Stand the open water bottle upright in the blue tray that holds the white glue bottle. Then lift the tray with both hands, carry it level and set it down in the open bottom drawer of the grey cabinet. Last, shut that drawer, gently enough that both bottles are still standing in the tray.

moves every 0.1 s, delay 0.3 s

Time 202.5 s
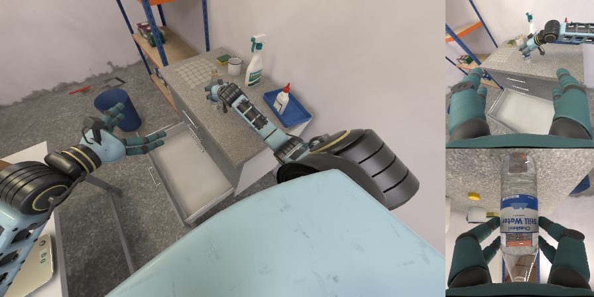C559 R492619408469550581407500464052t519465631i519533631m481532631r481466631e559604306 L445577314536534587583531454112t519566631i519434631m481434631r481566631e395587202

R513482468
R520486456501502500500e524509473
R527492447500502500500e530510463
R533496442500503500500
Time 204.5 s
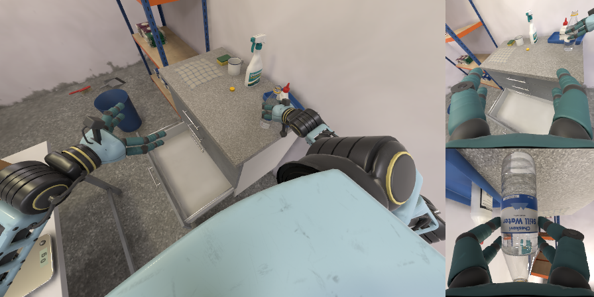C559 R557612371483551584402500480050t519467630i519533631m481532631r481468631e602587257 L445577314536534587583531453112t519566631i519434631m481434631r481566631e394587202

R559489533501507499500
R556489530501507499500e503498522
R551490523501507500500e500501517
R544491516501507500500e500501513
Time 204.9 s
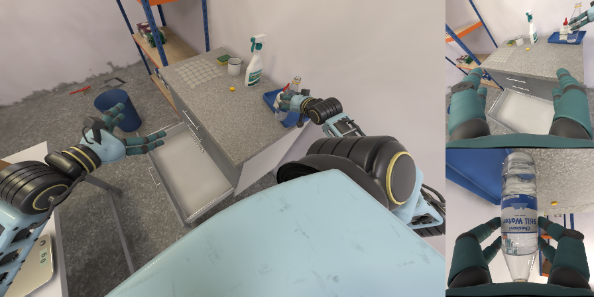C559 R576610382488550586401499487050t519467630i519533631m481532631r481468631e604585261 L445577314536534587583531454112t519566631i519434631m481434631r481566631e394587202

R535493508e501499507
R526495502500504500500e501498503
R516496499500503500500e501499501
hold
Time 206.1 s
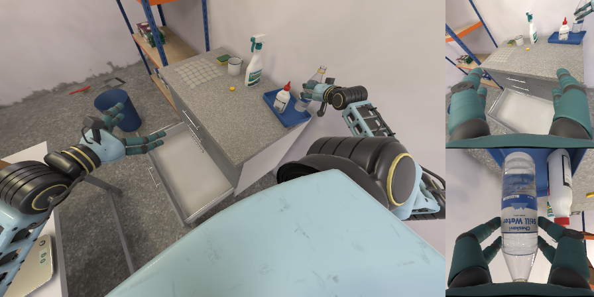C559 R600606392498550586400500498050t519467630i519533631m481532631r481468631e606583268 L445577314536534587583531454112t519566631i519434631m481434631r481566631e394587202

hold
R499498498
hold
hold
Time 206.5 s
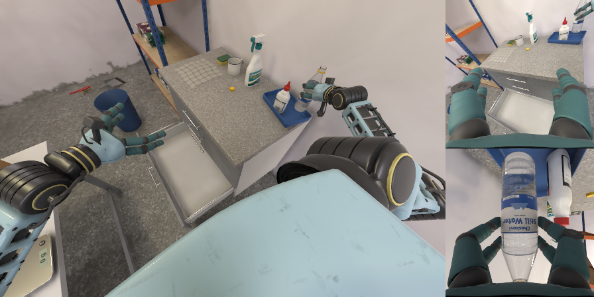C559 R600606392498550586400500498050t519467630i519533631m481532631r481468631e606583267 L445577314536534587583531454112t519566631i519434631m481434631r481566631e394587202

hold
R500503498
R500509498
R500516499
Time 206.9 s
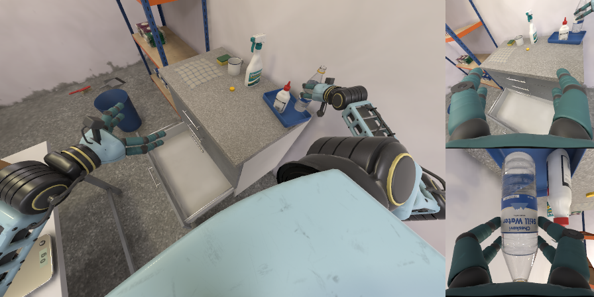C559 R600606392498550586400500498050t519467630i519533631m481532631r481468631e606583267 L445577314536534587583531454112t519566631i519434631m481434631r481566631e394587202

R499521499
R500522499i500478494
R500521499
R500516499
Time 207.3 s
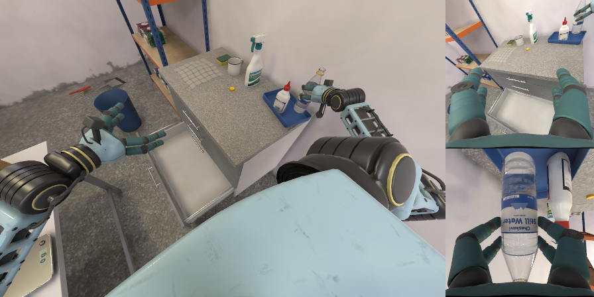C559 R600609392498550587400500498050t519467630i519533631m481532631r481468631e605584267 L445577314536534587583531454112t519566631i519434631m481434631r481566631e394587202

R500512498
R499506498
hold
hold
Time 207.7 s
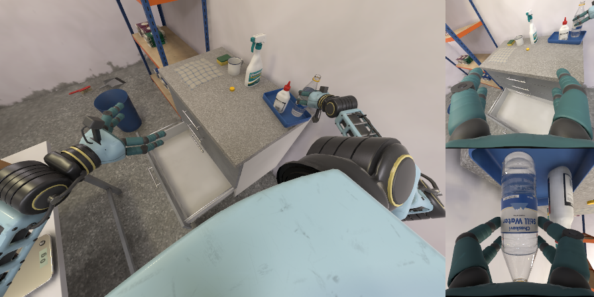C559 R600616392498550586400500498050t519467630i519532631m481532631r481468631e604585268 L445577314536534587583531454112t519566631i519434631m481434631r481566631e394587202

hold
R500499498t500506499i500489498m500489498r500511498
Rt500499500i500500501m500501500r500501500
R500498497t500498500i500502500m500502500r500498500
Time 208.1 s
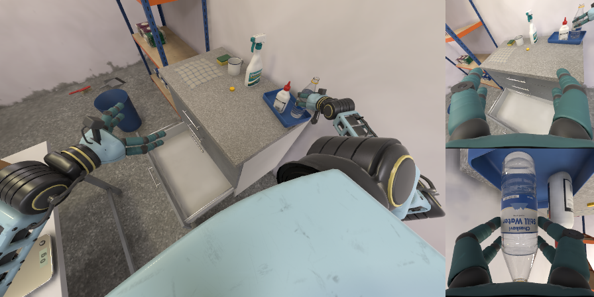C559 R600618392498550587400500498050t519467630i519532631m481532631r481468631e604586268 L445577314536534587583531454112t519566631i519434631m481434631r481566631e394587202

R500498496t500496500i500504500m500504500r500496500
R500496494t500490500i500510499m500511500r500490500
R500494490t500485501i500515500m500516500r500484500
R500492486t500490501i500512500m500513500r500487500
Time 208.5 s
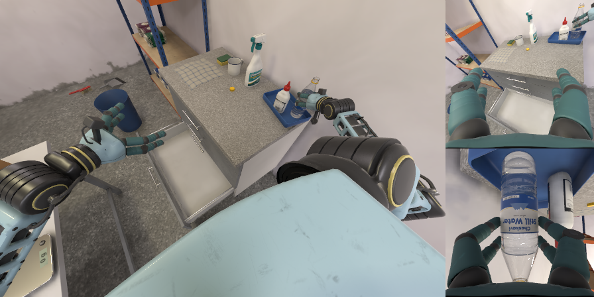C559 R600618392498550586400500498054t519465630i519535631m481534631r481466631e604586268 L445577314536534587583531454112t519566631i519434631m481434631r481566631e394587202

R500489481t500496500i500506500m500506500r500494500
R500486477e496502478
R500485474t500501500e492506475
R500485475e490508477
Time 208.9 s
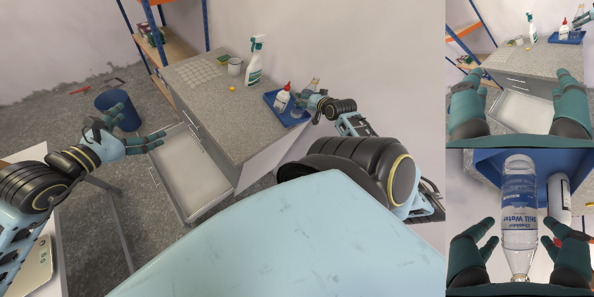C559 R600617390498550586400500498079t519451631i519547631m481547631r481453631e604586266 L445577314536534587583531454112t519566631i519434631m481434631r481566631e394587202

R500488479e491507481
R500492486e494504488
hold
hold
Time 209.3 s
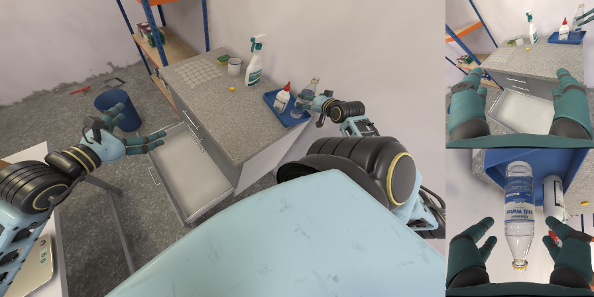C559 R600613383498550586400500498080t519452631i519548631m481549631r481451631e602587259 L445577314536534587583531454112t519566631i519434631m481434631r481566631e394587203

hold
hold
hold
R499500496499502500500t500506500i500494500m500494500r500506500
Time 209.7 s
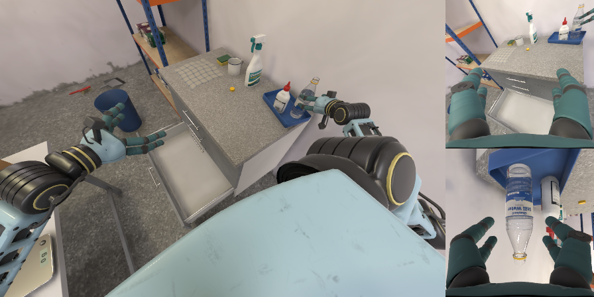C559 R600611380498550586400500498080t519452631i519548631m481549631r481451631e601588256 L445577314536534587583531454112t519566631i519434631m481434631r481566631e394587202

R497500493497504501500t500512500i500488500m500488500r500512500
R495498487494508503500t500512500i500488500m500488500r500512500
R493495482492512504500t500512500i500488500m500488500r500512500
R493492476489516506500t500501500i500497500m500497500r500503500
R492489471487518507500t500505499i500492499m500492499r500508499
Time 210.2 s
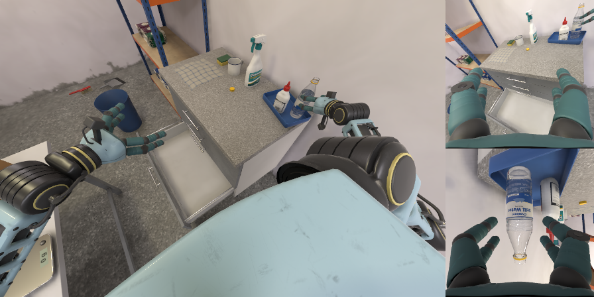C559 R600612379500552586400499500065t519460631i519541631m481542631r481458631e600589255 L445577314536534587583531454112t519566631i519434631m481434631r481566631e394587202

R492487469486520507500t500504500i500495500m500495500r500505500
R492487469485520507500i500495500m500495500r500505500
R492488471485521507500t500503500i500495500m500495500r500505500
R492489474485521507500t500509498i500486497m500486497r500514497
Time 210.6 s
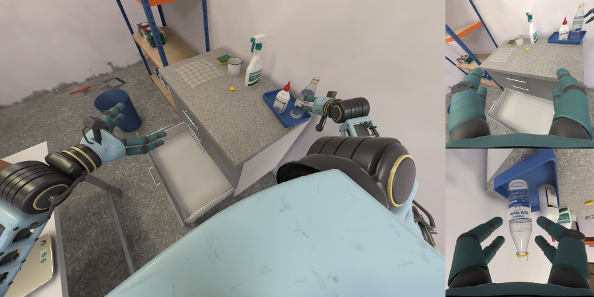C559 R598610371510562578402494517050t519467631i519533631m481533631r481467631e598592254 L445577314536534587583531454112t519566631i519434631m481434631r481566631e394587203

R492492477485522506500t500501500i500499500m500499500r500501500
R492495480485522506500
R492499485485522505500t500496501i500506501
R492503491485522505500
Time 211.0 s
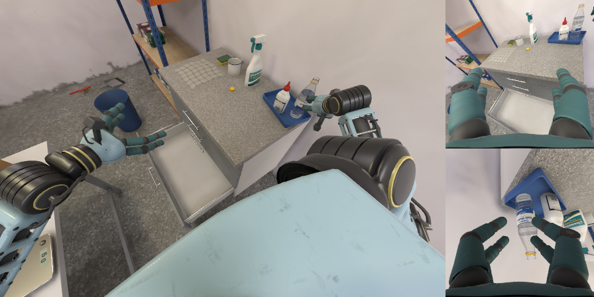C559 R596606362520575563409491540033t519474630i519524630m481524630r481476630e598592256 L445577314536534587583531454112t519566631i519434631m481434631r481566631e394587203

R492510499486523504500
R491518507487523503500
R492527518488524501500
R492534526489524500500
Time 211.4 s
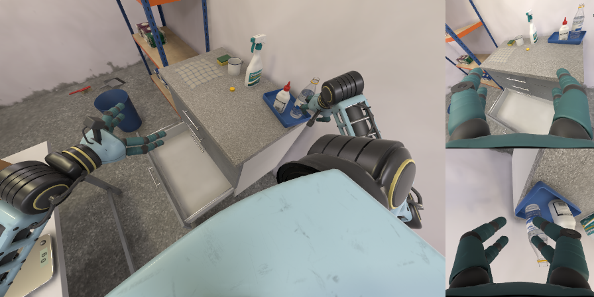C559 R593607357529585544422494562041t519471631i519528631m481528631r481472631e599592265 L445577314536534587583531454112t519566631i519434631m481434631r481566631e394587203

R494538532490525500500
R496539532491524500500
R498534527492523501500
R499527520493520502500
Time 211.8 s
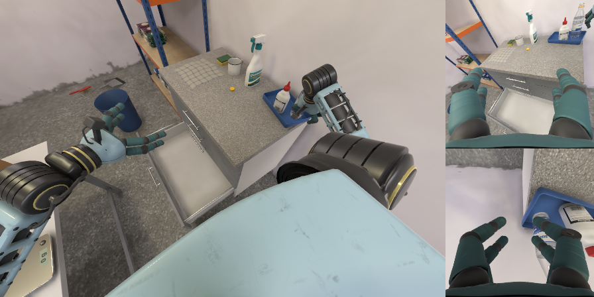C559 R591616363536590524441503581041t519471631i519528631m481528631r481471631e599591281 L445577314536534587583531454112t519566631i519434631m481434631r481566631e394587202

R499518512494516502500 L500499498
R499511506496512502500
hold
R500502499499504501500
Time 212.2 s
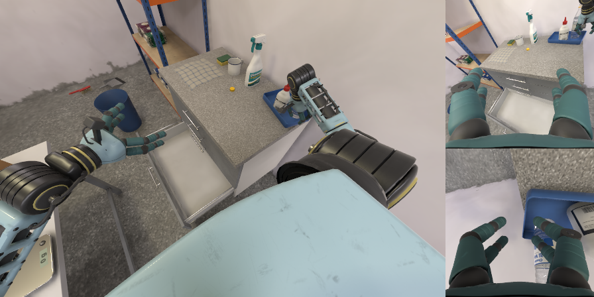C559 R590627371539592505463511592041t519471631i519528631m481528631r481471631e594589296 L445577314536534587583531454112t519566631i519434631m481434631r481566631e394587202

hold
hold
hold
hold
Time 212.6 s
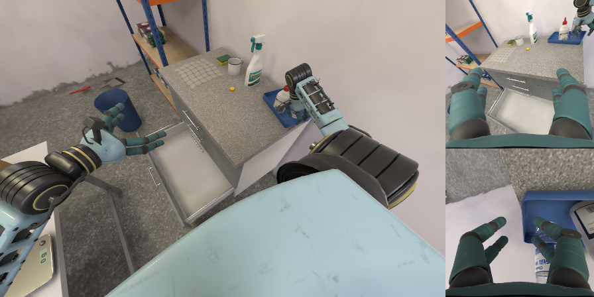C559 R590629372538592499471513595041t519471631i519528631m481528631r481471631e592589300 L445577314536534587583531454112t519566631i519434631m481434631r481566631e394587202

hold
R500499499
hold
R500499500
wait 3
R500503498t500505500i500496500m500495500r500505500 Lt500494500i500506500m500506500r500494500
R500508498 Lt500488500i500512500m500512500r500488500
R500515499t500505500i500496500 Lt500488500i500512500m500512500r500488500
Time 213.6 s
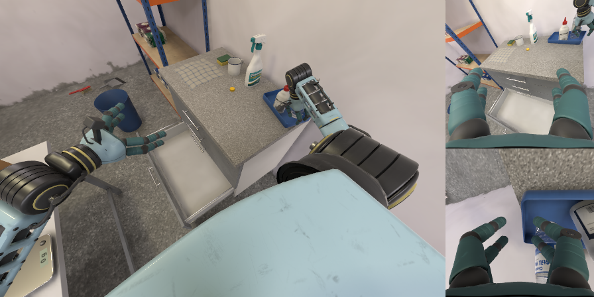C559 R590629372538592498471513595041t519471631i519528631m481528631r481471631e591589301 L445577314536534587583531454112t519566631i519434631m481434631r481566631e394587202

R500519499500499500500t500505500i500496500m500495500r500505500 Lt500489500i500511500m500511500r500489500
R500522500t500505500i500496500m500495500r500504500 Lt500489500i500511500m500511500r500489500
R500523499t500505500i500496500r500504500 Lt500489500i500511500m500511500r500489500
R501520499t500505500i500496500m500495500r500504500 Lt500489500i500511500m500511500r500489500
